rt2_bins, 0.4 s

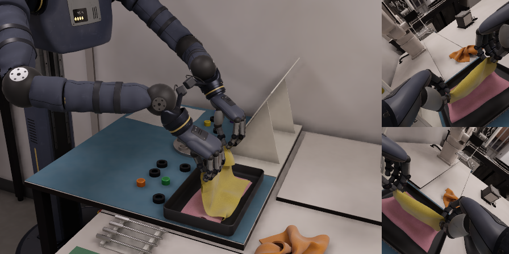R 666 -146 133, -4 13 -99, 95 32 0, 1, tips 17 40 123, 21 65 125, 4 47 126, -12 51 122, -28 53 109. L 630 13 133, 1 -14 -99, -100 -5 0, 0, tips 16 -41 122, 20 -56 124, 4 -55 124, -13 -53 122, -28 -54 109. Base. Camera 1140 -940 670, -50 76 -41, 83 56 2

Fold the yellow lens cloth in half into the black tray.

0 121 126 122 128 128 128 255 128 128 128 128 128 128 128 128 128 128 128 128 128 128 128 121 127 122 128 128 128 254 128 128 128 128 128 128 128 128 128 128 128 128 128 128 128 128 128 128
